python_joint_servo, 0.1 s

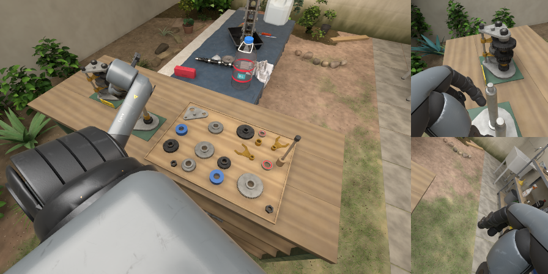R joints 5 135 -29 134 70 -17 62, 486 -380 331, 0 0 -100, 100 0 0, 96, tips 17 -13 122, 29 106 123, 6 107 125, -18 107 121. L joints -18 27 34 115 0 -89 99, 320 669 230, 43 13 -89, 44 -90 8, 26, tips 17 -17 124, 26 -76 125, 6 -44 75, -13 -40 67. Torso joints 815. Base. Head 43 54. Camera 104 50 720, 43 40 -81, 68 -73 0
right.servo_j([0.089, 2.358, -0.500, 2.339, 1.219, -0.301, 1.087])
right.gripper.move(0.096)
right.move_thumb(0.017, -0.013, 0.122)
right.move_index(0.029, 0.106, 0.123)
right.move_middle(0.006, 0.107, 0.125)
right.move_ring(-0.018, 0.107, 0.121)
left.servo_j([-0.318, 0.470, 0.587, 2.002, 0.001, -1.551, 1.721])
left.gripper.move(0.026)
left.move_thumb(0.017, -0.017, 0.124)
left.move_index(0.026, -0.076, 0.125)
left.move_middle(0.006, -0.044, 0.075)
left.move_ring(-0.013, -0.040, 0.067)
torso.move(0.815)
base.move(0.000, 0.000, 0.000)
head.move(0.752, 0.941)

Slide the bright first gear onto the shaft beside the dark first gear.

left.gripper.move(0.055)
left.move_thumb(0.017, 0.006, 0.124)
left.move_index(0.028, -0.099, 0.125)
left.move_ring(-0.013, -0.040, 0.066)
